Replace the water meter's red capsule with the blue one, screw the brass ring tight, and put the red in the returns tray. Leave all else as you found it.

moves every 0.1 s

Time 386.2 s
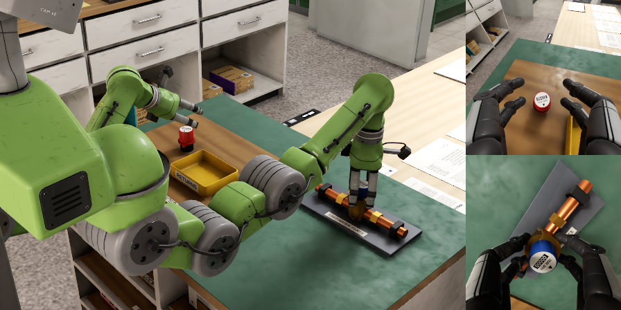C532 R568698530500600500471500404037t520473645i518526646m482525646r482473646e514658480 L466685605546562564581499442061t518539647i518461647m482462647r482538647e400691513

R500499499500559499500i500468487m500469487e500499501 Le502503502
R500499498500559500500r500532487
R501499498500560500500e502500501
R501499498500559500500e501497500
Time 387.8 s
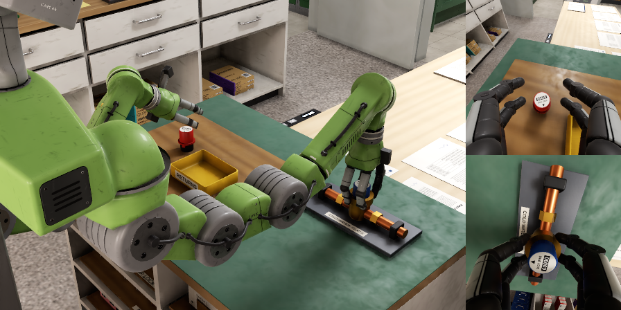C532 R568698531500600500567500574038t519473646i518526646m482525646r482473646e516663481 L466685605546562564581499442061t518539647i518461647m482462647r482538647e400690513

R499499498500559500500i501468486m501469487r501532487
R499499498500559500500i501469487m501469487r501532487
R499499498500559500500i501468486m501469487r501532487
R499499498500555500500i501468487m501469487r501532487
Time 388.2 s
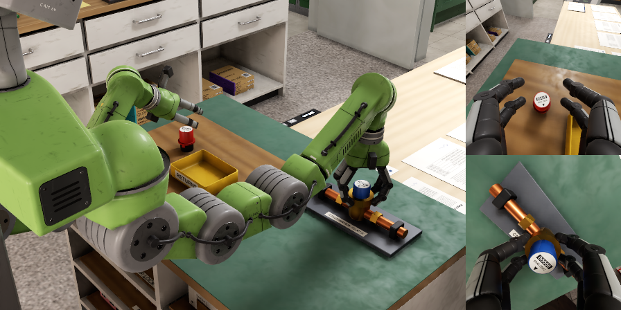C532 R568698530500600500600500495038t519473646i518526646m482525646r482473646e516663481 L466685605546562564581499442061t518539647i518461647m482462647r482538647e400690513

R499499498500535500500i501468487m501469487r501532487
R499499499501512500500i501468487m501469487r501532487
Ri501468487m501469487r501532487
R499499499500500500500i501468487m501469487r501532487
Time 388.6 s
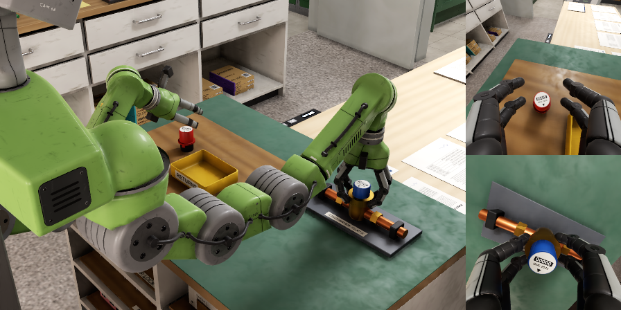C532 R568698530499600500593501464038t519473646i518526646m482525646r482473646e516664481 L466685605546562564581499442061t518539647i518461647m482462647r482538647e400690513

Ri501468487m501469487r501532487
Rt499517495i501476491m501476491r501525491
Rt500506499i500491498m500491498r500509498
Rt500499500i500501500m500501500r500499500
Rt500499500i500501500m500501500
R499499499500499500500t500499500i500502500m500502500r500499500
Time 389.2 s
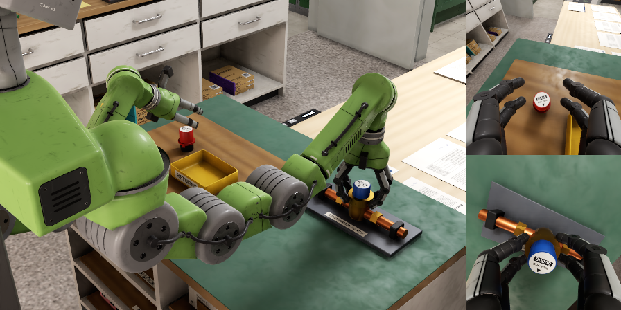C532 R568698530499600500593501464042t519470646i518528646m482527646r482470646e516663481 L466685605546562564581499442061t518539647i518461647m482462647r482538647e400690513

Rt500498500i500502500m500502500r500499500
R499499499500497500500t500495500i500506500m500506500r500496500
R498499498500492500500t499494500i500506500m500507500r500495500
R498499498500483500500t499497500r500495500
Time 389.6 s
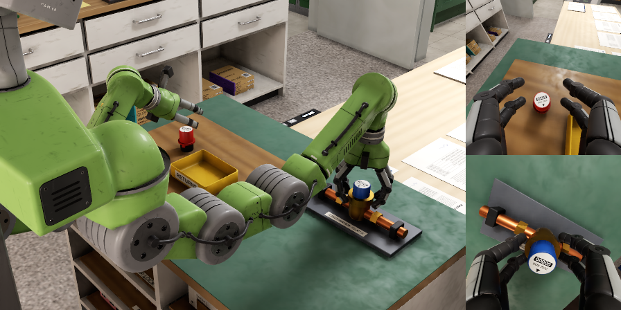C532 R568698530499600500596501473052t519465646i518533646m482533646r482466646e516663481 L466685605546562564581499442061t518539647i518461647m482462647r482538647e400690513

R498499499500466500500r500497500
R499499499500450500500r500499500
R499499498500442500500
R499499498501440500500
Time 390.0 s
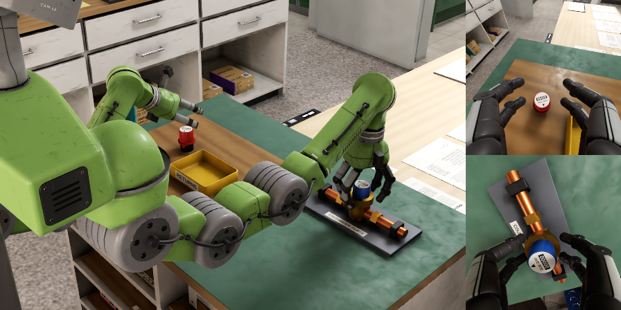C532 R568698530500600500589500546054t518465646i518534646m482535646r482465646e515661481 L466685605546562564581499442061t518539647i518461647m482462647r482538647e400690513

R498499499501441500500m500500501
R498499499500441500500
R498499499500440500500
R499499499500441500500
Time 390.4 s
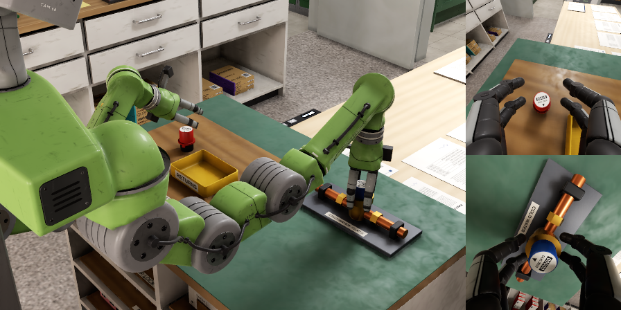C532 R568698531500600500519500598054t518465646i518534646m482535647r482465646e514658480 L466685605546562564581499442061t518539647i518461647m482462647r482538647e400690513

R499499498500441500500
R499499498500441500500
R499499499500440500500
R499499499500441500500
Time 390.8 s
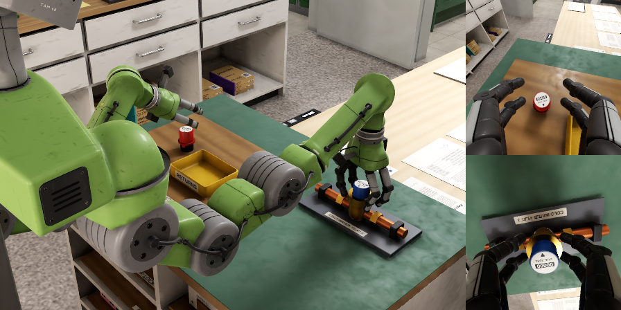C532 R568698530500600500435500576054t518465646i518534646m482535647r482465646e514654479 L466685605546562564581499442061t518539647i518461647m482462647r482538647e400690513

R499499499500441500500
R499499499500441499500
R499499499500441500500
R498499499500441500500e500495500
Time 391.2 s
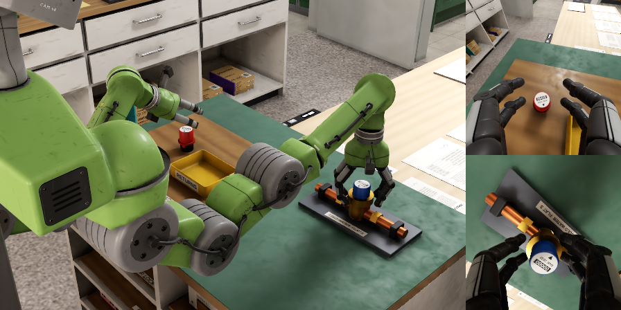C532 R568698530500600500400500498054t518465646i518534646m482535647r482465646e513650478 L466685605546562564581499442061t518539647i518461647m482462647r482538647e400690513

R499499499500441500500e501503501 Le501500502
R499499499500441500500
R499499499500441500500
R499499499501440500500
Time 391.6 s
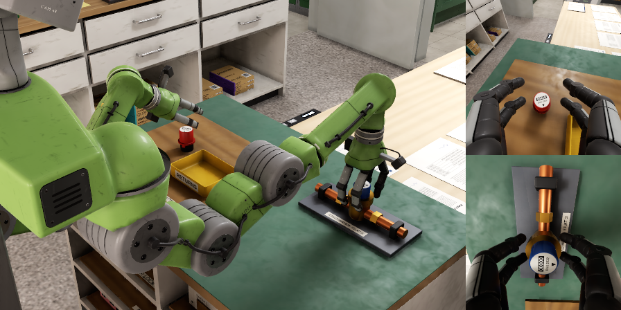C532 R568698530500600500439500421054t518465646i518534646m482535647r482465646e513648478 L466685605546562564581499442061t518539647i518461647m482462647r482538647e400691513

R499499499501440500500
R499499498500441500500
R499499499500441500500
R499499499500440500500
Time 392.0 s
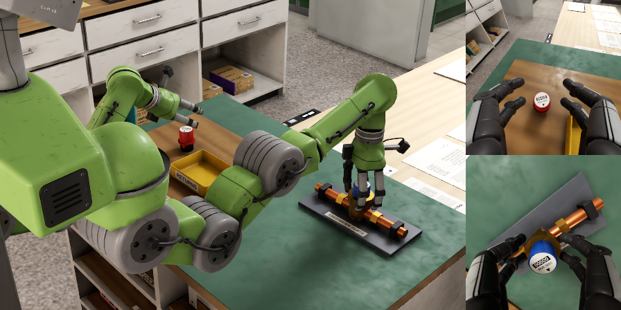C532 R568698530499600500525500403054t518465646i518534646m482535647r482465646e512643478 L466685605546562564581499442061t518539647i518461647m482462647r482538647e400691513

R499500499500441500500
R499500499501442500500
R499499499501447500500
R499499498500453500500
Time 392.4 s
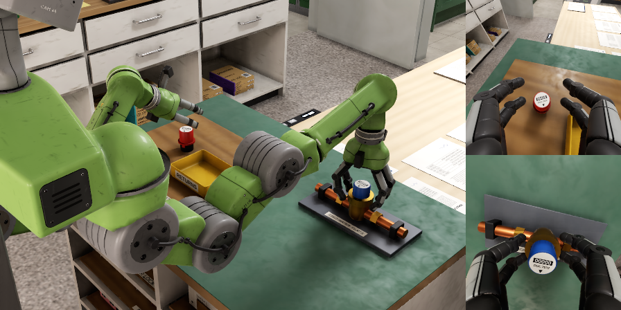C532 R568698530500600500588500453054t518465646i518534646m482535647r482465646e512643478 L466685605546562564581499442061t518539647i518461647m482462647r482538647e400691513

R499499499500463500500
R499499499500480500500
Re501513501
Re502512502 Le501499501
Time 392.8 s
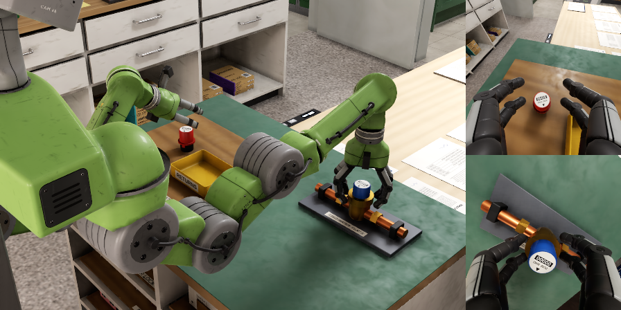C532 R568698530500600500597500477054t518465646i518534646m482535647r482465646e512644478 L466685605546562564581499442061t518539647i518461647m482462647r482538647e400691513

hold
hold
hold
Rt500504501i500496501m500495500r500504501
Rr500509501
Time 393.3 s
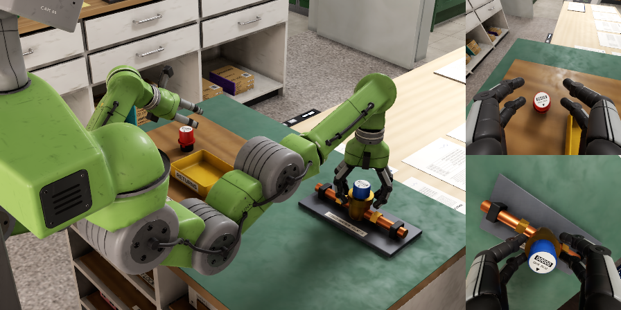C532 R568698530500600500597500477050t518467647i518533647m482533647r482466647e513646478 L466685605546562564581499442061t518539647i518461647m482462647r482538647e400690513

Rt500505500i500495500m500495500r500505500
Rt500506500i500495500m500494500r500505500
R499499499500501500500t500502500i500498500m500498500r500501500
R499499499500503500500t500514496i500480494m500480494r500522494
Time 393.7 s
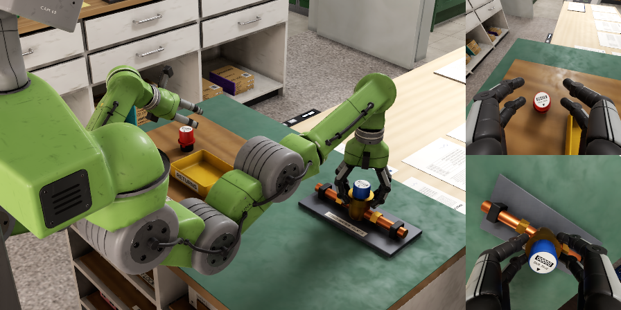C532 R568698530499600500597501476044t518470647i518529647m482529647r482471647e513646478 L466685605546562564581499442061t518539647i518461647m482462647r482538647e400690513

R500499499500508500500t500528489i500462484m500463484r500539483
R500499499500516500500t500534485i500455477m500456477r500545476
R499499499500534499500t500528488i500462482m500463482r500539481
R499498499500551499500t500520493i500471489m500472489r500530488
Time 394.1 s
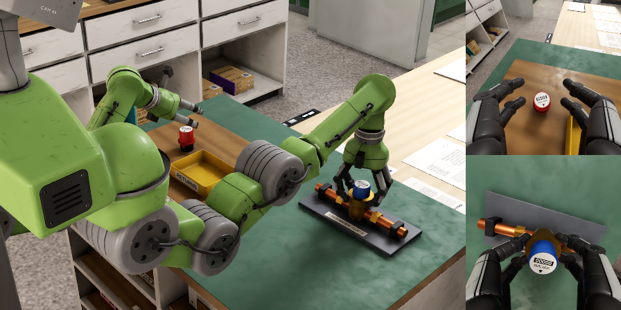C532 R568698530500600500581500442037t519473646i518527646m482526646r482473646e513648478 L466685605546562564581499442061t518539647i518461647m482462647r482538647e400690513

R499498499501558500500i500472489m500473489
R500498499501560500500t499520493i500470488m500471488r500531487
R500498499500559500500t499521493i500469488m500470488r500532487
R500498499500559500500
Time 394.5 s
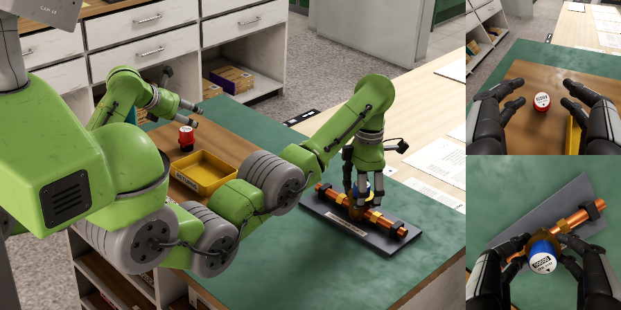C532 R568698530499600500505500400038t520473646i518527646m482526646r482473646e514654479 L466685605546562564581499442061t518539647i518461647m482462647r482538647e400690513

R500498499500560499500t499520493i500470488m500471488r500531487
R500498499500560499500
R500498499500560500500i501471488m501472489r501530488
R500498499500560500500e502501502
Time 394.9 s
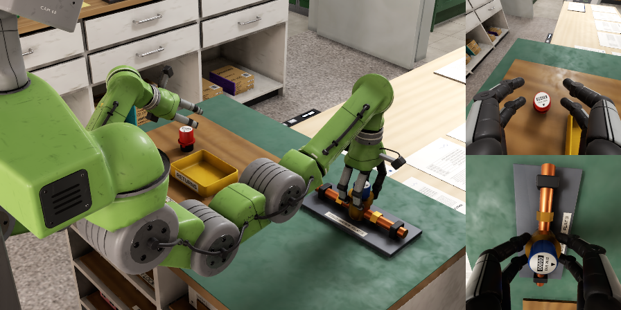C532 R568698531500600500425500434038t520473646i518527646m482526646r482473646e514659480 L466685605546562564581499442061t518539647i518461647m482462647r482538647e400690513

R500498498500559500500
R500498498500559500500e502500501
R500498498500559500500e501499501
R500498498500560500500e501498502
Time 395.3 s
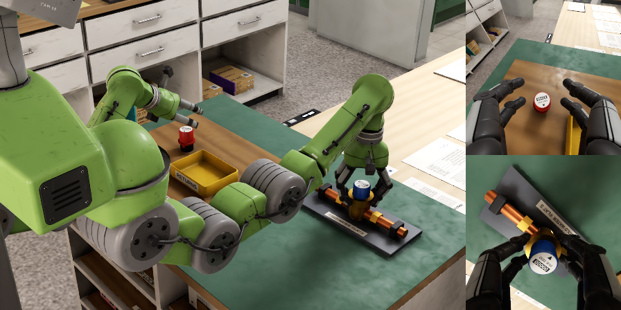C532 R568699531500600500402500517038t520473646i518527646m482526646r482473646e514659480 L466685605546562564581499442061t518539647i518461647m482462647r482538647e400690513

R500498498500560500500e502498501
R500498498500559500500e501498501
R499498498500559500500e502497501
R499498498500559500500
